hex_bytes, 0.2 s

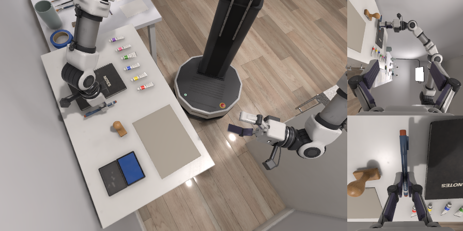R -243 695 295, 2 100 0, -49 1 87, 9. L 200 522 177, -96 1 29, -1 -100 0, 96. Camera 753, 4 94 35, 100 -5 0

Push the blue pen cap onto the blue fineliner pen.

82480F93F7DE809833F12800800800800800800000
